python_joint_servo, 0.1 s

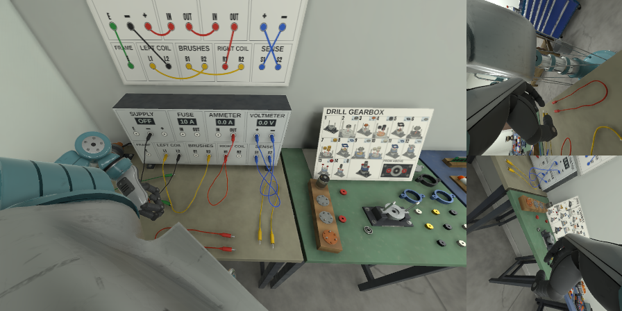R joints -8 30 25 130 52 -83 -51, 376 -371 163, 30 -26 -92, 66 75 0, 11, tips 18 28 106, 17 66 108, 6 43 74. L joints -47 30 55 128 104 -99 -130, 164 376 158, 50 -20 -84, 39 92 1, 12, tips 17 -28 107, 18 -66 108, 6 -44 74. Torso joints 406. Base. Head 40 46. Camera 100 53 624, 53 45 -72, 64 -76 0
right.servo_j([-0.141, 0.519, 0.437, 2.262, 0.916, -1.449, -0.895])
right.gripper.move(0.011)
right.move_thumb(0.018, 0.028, 0.106)
right.move_index(0.017, 0.066, 0.108)
right.move_middle(0.006, 0.043, 0.074)
left.servo_j([-0.820, 0.521, 0.958, 2.233, 1.811, -1.734, -2.277])
left.gripper.move(0.012)
left.move_thumb(0.017, -0.028, 0.107)
left.move_index(0.018, -0.066, 0.108)
left.move_middle(0.006, -0.044, 0.074)
torso.move(0.406)
base.move(0.000, 0.000, 0.000)
head.move(0.701, 0.800)

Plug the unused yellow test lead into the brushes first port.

right.servo_j([-0.141, 0.519, 0.437, 2.263, 0.915, -1.449, -0.894])
right.move_thumb(0.018, 0.028, 0.107)
right.move_index(0.017, 0.066, 0.107)
right.move_middle(0.006, 0.043, 0.073)
left.servo_j([-0.820, 0.521, 0.958, 2.232, 1.812, -1.734, -2.277])
left.move_thumb(0.017, -0.028, 0.106)
base.move(0.006, -0.002, -0.074)
